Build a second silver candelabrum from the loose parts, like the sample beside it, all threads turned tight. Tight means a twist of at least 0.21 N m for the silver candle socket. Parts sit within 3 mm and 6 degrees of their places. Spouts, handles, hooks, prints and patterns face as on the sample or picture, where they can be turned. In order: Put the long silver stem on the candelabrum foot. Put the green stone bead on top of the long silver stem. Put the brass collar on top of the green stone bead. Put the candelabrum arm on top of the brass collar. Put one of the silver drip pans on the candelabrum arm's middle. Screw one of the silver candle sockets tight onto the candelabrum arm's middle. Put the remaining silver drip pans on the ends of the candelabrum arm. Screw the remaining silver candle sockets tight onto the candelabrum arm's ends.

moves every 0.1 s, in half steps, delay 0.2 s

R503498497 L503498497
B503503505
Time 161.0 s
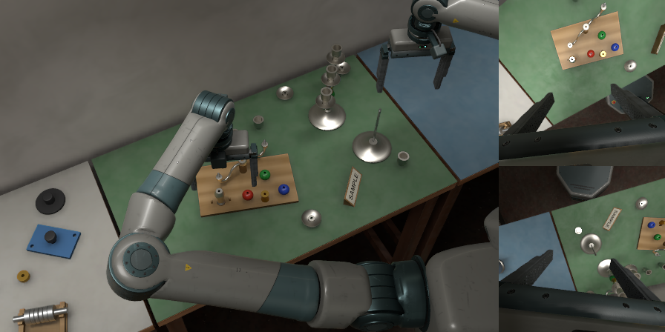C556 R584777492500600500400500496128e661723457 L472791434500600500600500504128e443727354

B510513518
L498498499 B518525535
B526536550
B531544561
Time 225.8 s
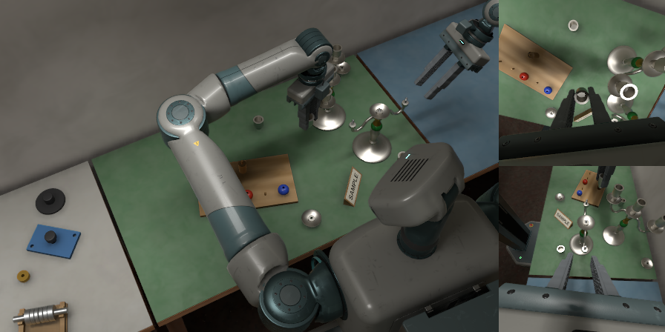C556 R600799507440577479467500594040e701756460 L530802488499600500559500580029e460740444

R473518493492508523500 L626430519501452498500
L626432527501454498500
L618454533501456498500
L607494534502462501500
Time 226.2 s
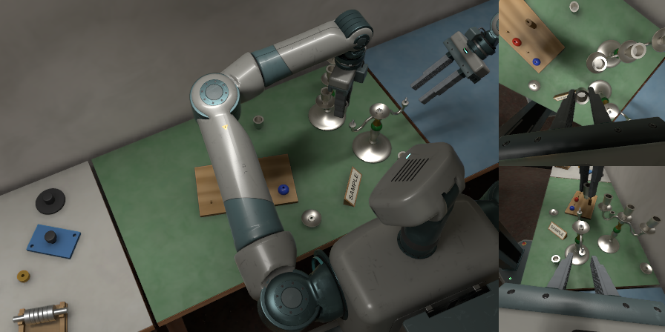C556 R596803506427565479472500596040e703759458 L550791490500600499536501593029e480731449

R497498497 L582530527502470501500
L549548517
L521542507503490499500
L504526499
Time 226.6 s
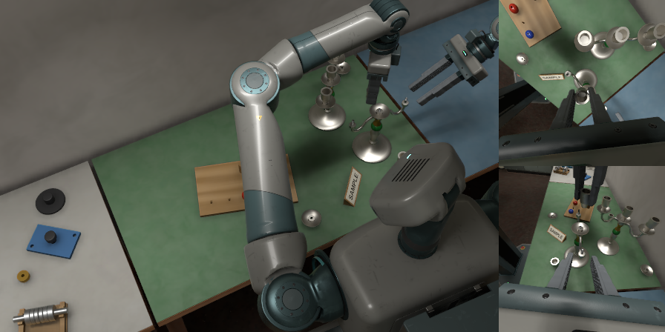C556 R596803506426564479473500596040e703759458 L567790495499600499516501599029e496732452

hold
hold
hold
hold
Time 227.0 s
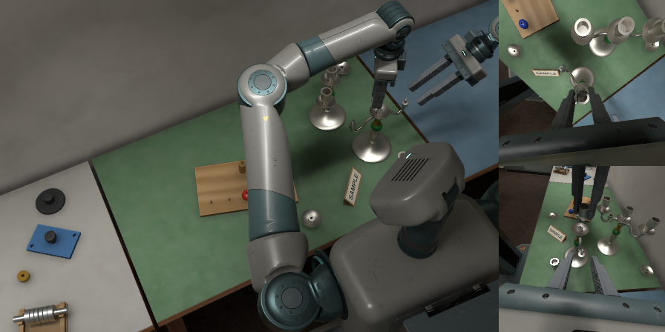C556 R595803506426564479473500596040e703759458 L568795496500600500513500599029e496734452

hold
hold
L497498497
R497498495 L495498496
hold
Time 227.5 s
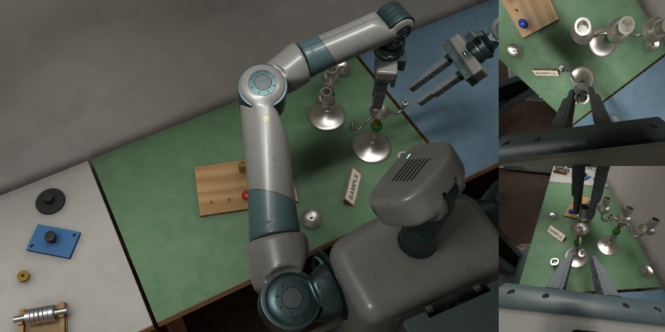C556 R596803506426564479473500596040e703759458 L569795496500600500513500599029e496734452

hold
hold
hold
R489506494 L508500496
R482514492 L515504494
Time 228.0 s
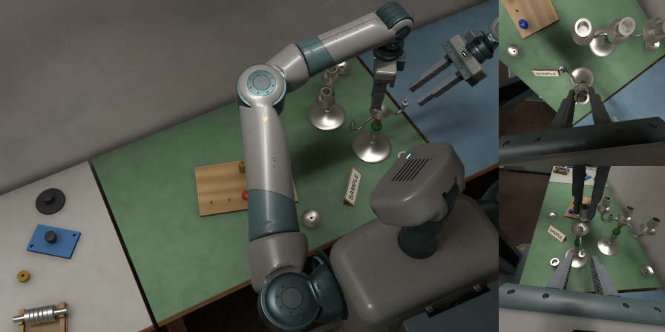C556 R595803506426564479473500596040e703759458 L568795496500600500513500599029e495734452

R472522489 L519508494
R470524488 L516510495
R470522488 L512512496
R474518489 L506512496
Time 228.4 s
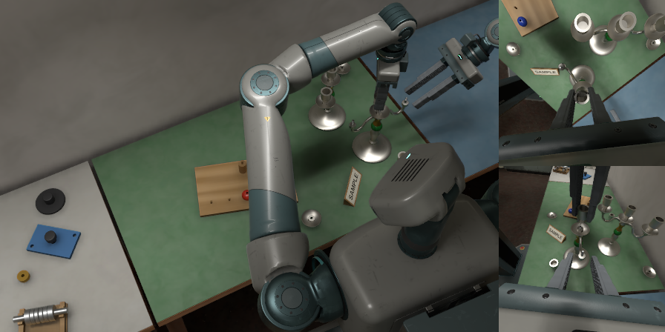C556 R592806505426564479473500596040e702760459 L571796496500600500513500599029e497735453

R480514491502502501500 L501510496
R485510493 L499510497
L499508497
R495500496500500500500 L499508497e506504502
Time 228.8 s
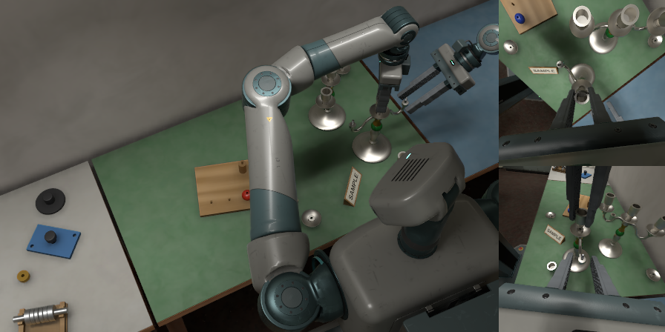C556 R589809504426564480473500596040e701760460 L572799496500600500513500599029e498736453

R497498497 Le504498499
hold
hold
R499498497500500500460
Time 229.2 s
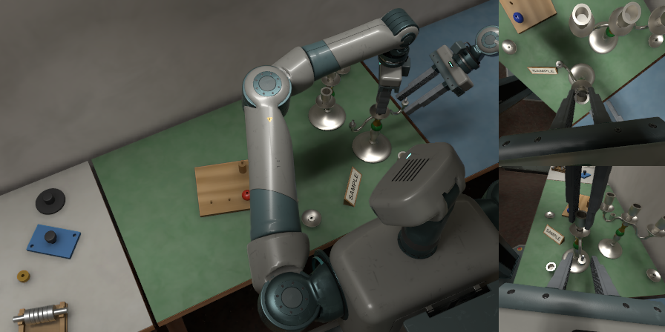C556 R588810504426564480473500596040e701760461 L572800496500600500513500599029e498736453

hold
hold
hold
hold
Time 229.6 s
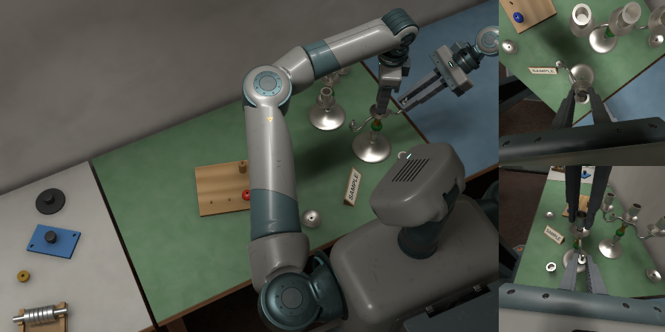C556 R588810504426564479473500596017e701760461 L572800496500600500513500599029e498736453

hold
L497500497500546500500
L497502497500590500500
L497502497500626500500
L497502497500638500500e504522506
L497502497500644500500
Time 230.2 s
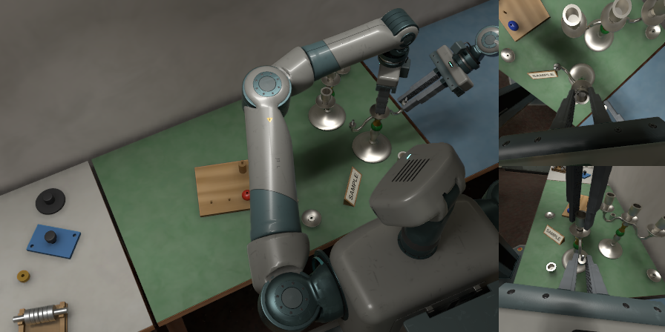C556 R588810504426564479473500596017e701760461 L572800496500600500540500592029e497738453

L497502497500646500500
L497502497500646500500
L497502497500646500500e505516504
L497502497500646500500
